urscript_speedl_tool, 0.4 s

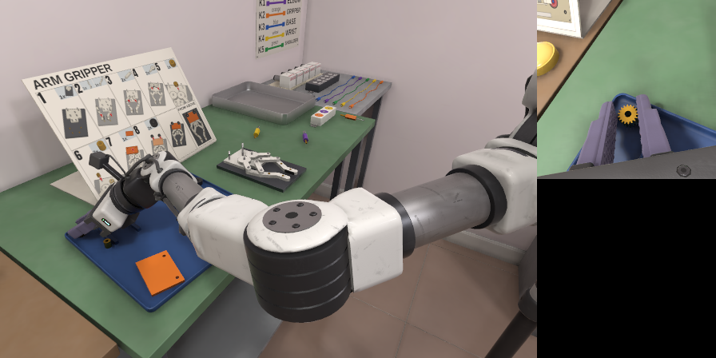R -356 442 505, -82 57 0, 0 0 100, 21. Base. Camera 467, 2 53 85, 100 -4 0

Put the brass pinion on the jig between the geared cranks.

speedl(in_tool([0.000, 0.000, 0.000, 0.00, 0.00, 0.00]), a=5)
rq_move(255)
set_base([0.000, 0.000, 0.000])
